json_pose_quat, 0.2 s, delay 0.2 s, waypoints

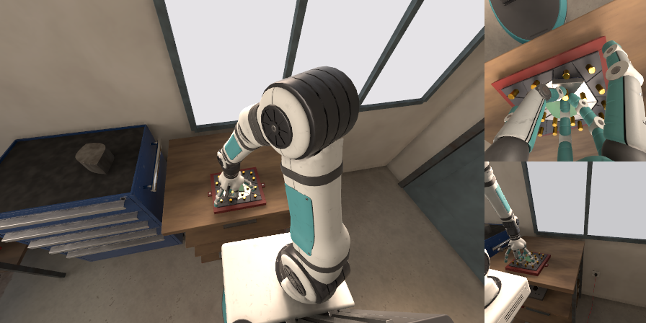R 417 157 71, 0 0 -100, 96 28 0, 6, tips 0 -11 146, 90 -29 145, 7 9 147, -7 9 147, -90 -29 145. Base. Camera 16 176 804, 61 -10 -79, -16 -99 0
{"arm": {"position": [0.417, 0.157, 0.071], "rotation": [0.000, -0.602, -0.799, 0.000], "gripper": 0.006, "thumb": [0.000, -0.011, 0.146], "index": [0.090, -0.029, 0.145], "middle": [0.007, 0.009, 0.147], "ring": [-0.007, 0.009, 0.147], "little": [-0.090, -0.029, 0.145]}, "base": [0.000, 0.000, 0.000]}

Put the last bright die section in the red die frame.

{"arm": {"position": [0.418, 0.157, 0.063], "gripper": 0.000, "thumb": [0.000, 0.004, 0.137], "index": [0.089, -0.029, 0.145], "middle": [-0.002, -0.003, 0.138], "ring": [0.002, -0.002, 0.139]}, "base": [0.000, 0.001, 0.000]}
